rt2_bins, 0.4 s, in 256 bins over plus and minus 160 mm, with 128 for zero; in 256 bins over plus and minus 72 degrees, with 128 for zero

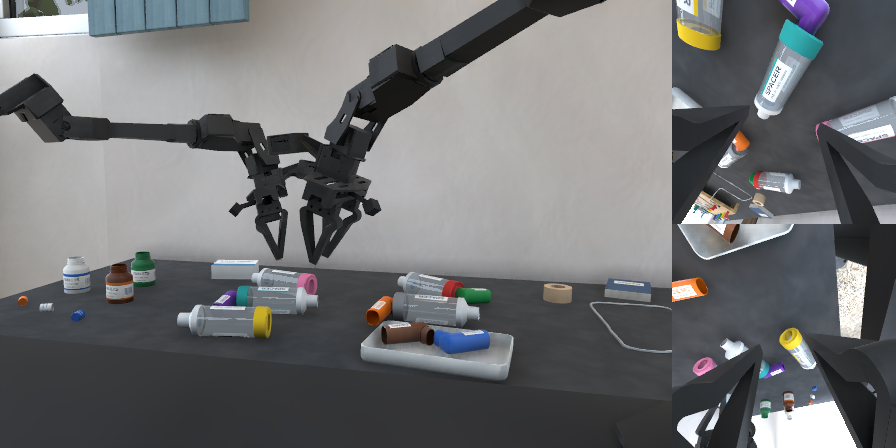R 333 -52 932, 7 32 -94, -99 13 -3, 42. L 496 61 898, -11 -31 -95, 91 35 -22, 65. Camera -369 -242 1060, 97 23 -12, 23 -97 1

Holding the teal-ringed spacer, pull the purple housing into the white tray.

0 125 159 125 133 123 110 82 117 115 110 126 124 106 4
